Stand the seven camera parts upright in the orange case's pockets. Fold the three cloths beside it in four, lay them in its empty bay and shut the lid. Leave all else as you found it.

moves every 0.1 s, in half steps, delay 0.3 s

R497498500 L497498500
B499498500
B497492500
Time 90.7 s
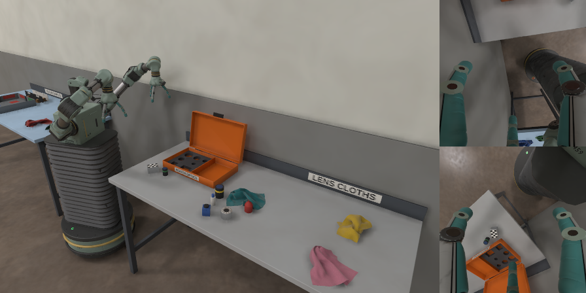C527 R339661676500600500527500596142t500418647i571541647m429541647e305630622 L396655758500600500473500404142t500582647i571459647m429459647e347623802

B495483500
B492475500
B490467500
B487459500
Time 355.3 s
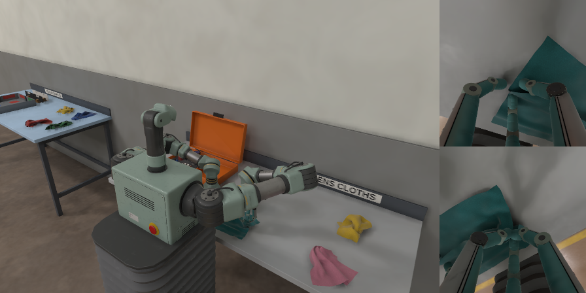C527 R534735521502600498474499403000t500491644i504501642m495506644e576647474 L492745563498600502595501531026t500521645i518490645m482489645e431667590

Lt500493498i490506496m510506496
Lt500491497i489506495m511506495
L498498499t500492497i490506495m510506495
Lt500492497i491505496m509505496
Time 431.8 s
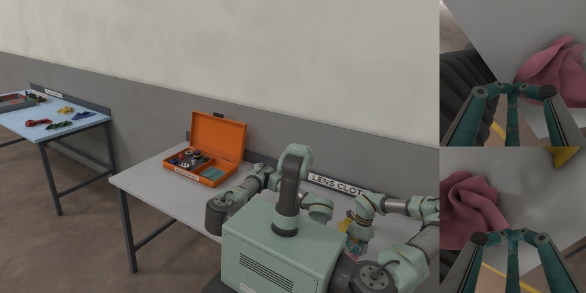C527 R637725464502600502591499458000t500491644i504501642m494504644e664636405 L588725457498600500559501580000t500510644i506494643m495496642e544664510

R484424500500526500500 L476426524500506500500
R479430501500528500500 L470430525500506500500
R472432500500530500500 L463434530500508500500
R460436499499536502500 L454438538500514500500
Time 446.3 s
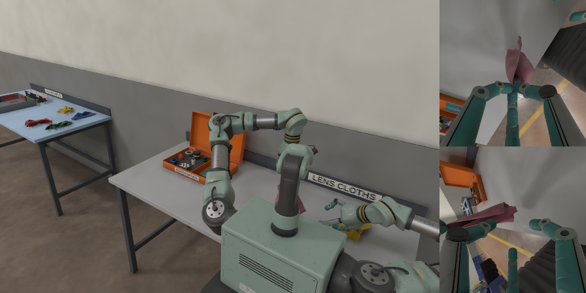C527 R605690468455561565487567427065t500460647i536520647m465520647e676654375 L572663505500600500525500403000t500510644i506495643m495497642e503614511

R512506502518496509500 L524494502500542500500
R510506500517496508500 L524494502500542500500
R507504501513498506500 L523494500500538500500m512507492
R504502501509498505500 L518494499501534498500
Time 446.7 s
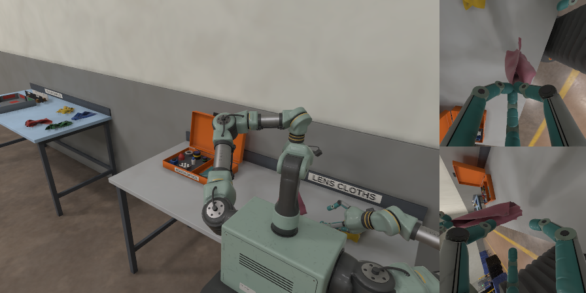C527 R607691468450551570484574434065t500460647i536520647m465520647e677659369 L576662506500600500501500400000t500510644i506495643m495497642e507613511

R502502501507498503500 L516494500501526498500
R502500501 L510496500501520498500
R500500500503500502500 L506496499500514500500
hold
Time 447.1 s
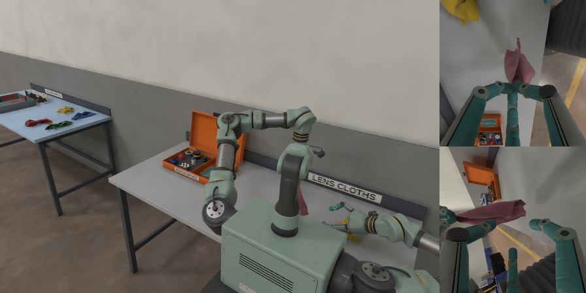C527 R609692469447545572482577439065t500460647i536520647m465520647e677662367 L580661506500600500481500402000t500510644i506495643m495497643e510612510

R497498498502500501500
hold
R496498499
hold
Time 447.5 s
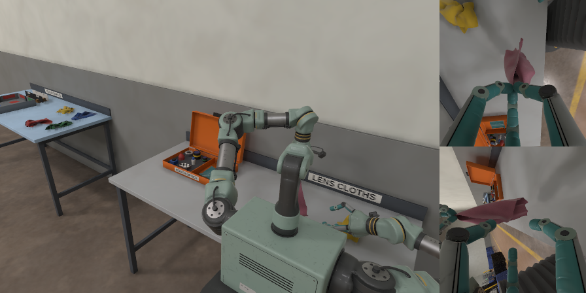C527 R609692469446543573482578441065t500460647i536520647m465520647e676663366 L582661506500600500473500404000t500510644i506495643m495497643e511612509

hold
hold
hold
R494498501 L496498499
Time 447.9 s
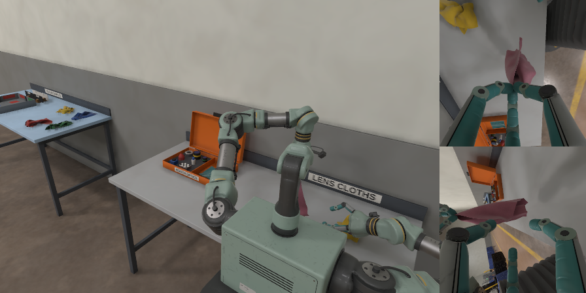C527 R609692469446542573482579441065t500460647i536520647m465520647e676663366 L582661506500600500473500404000t500510644i506495643m495497643e511612509

R493498499 L494498501
hold
hold
hold
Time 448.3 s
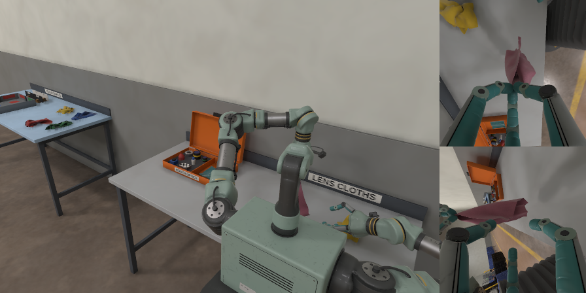C527 R609692469446542573482579441065t500460647i536520647m465520647e676663366 L581661506500600500473500404000t500510644i506495643m495497643e511612509

hold
hold
hold
hold
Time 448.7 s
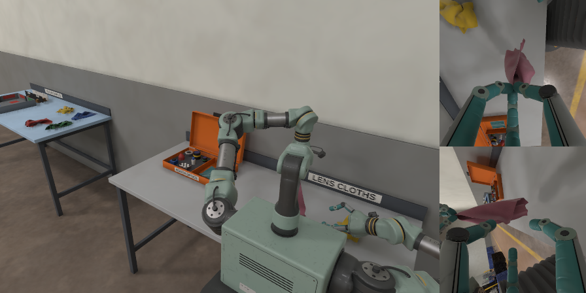C527 R609692469446542573482579441065t500460647i536520647m465520647e676663366 L581661506500600500473500404000t500510644i506495643m495497643e511612509

hold
hold
hold
hold
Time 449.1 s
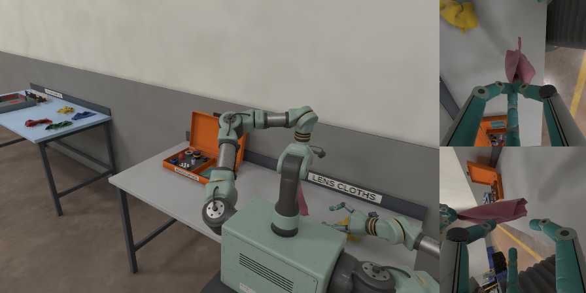C527 R609692469446542573482579441065t500460647i536520647m465520647e676663366 L581661506500600500473500404000t500510644i506495643m495497643e511612509

hold
hold
hold
hold
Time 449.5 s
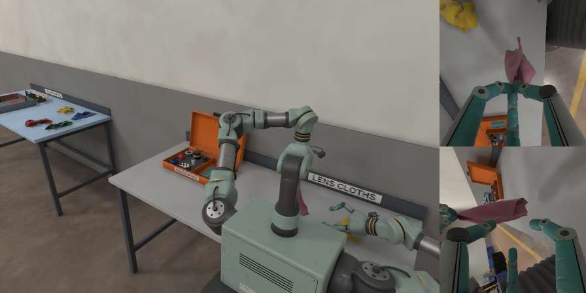C527 R609692469446542573482579441065t500460647i536520647m465520647e676663366 L581661506500600500473500404000t500510644i506495643m495497643e511612509

hold
hold
hold
hold
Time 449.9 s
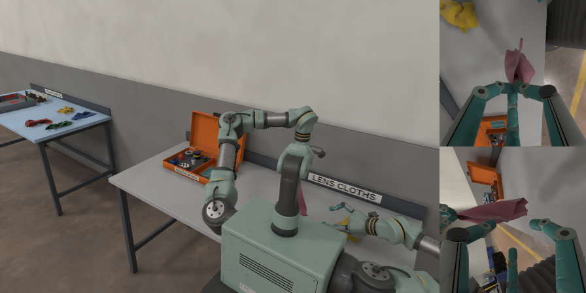C527 R609692469446542573482579441065t500460647i536520647m465520647e676663366 L581661506500600500473500404000t500510644i506495643m495497643e511612509

hold
hold
hold
hold
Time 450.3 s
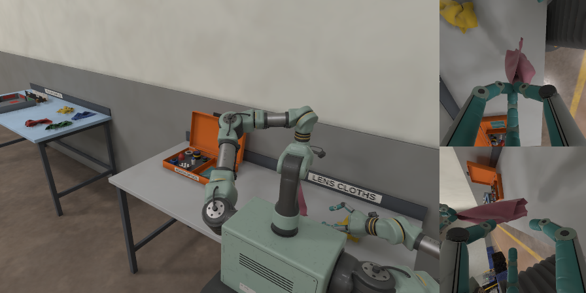C527 R609692469446542573482579441065t500460647i536520647m465520647e676663366 L581661506500600500473500404000t500510644i506495643m495497642e511612509

hold
hold
hold
hold
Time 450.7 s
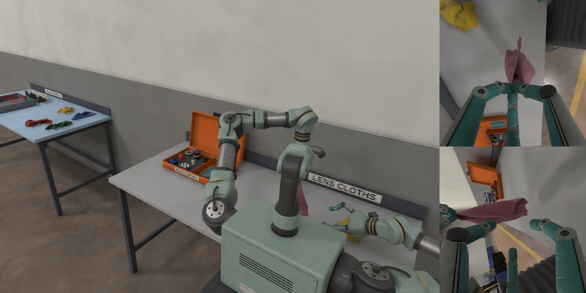C527 R609692469446542573482579441065t500460647i536520647m465520647e676663366 L581661506500600500473500404000t500510644i506495643m495497642e511612509

hold
hold
hold
hold
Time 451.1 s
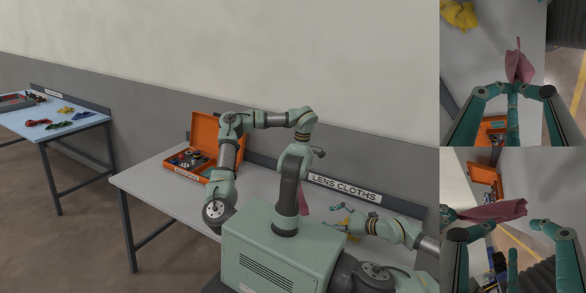C527 R609692469446542573482579441065t500460647i536520647m465520647e676663366 L581661506500600500473500404000t500510644i506495643m495497642e511612509

hold
hold
hold
hold
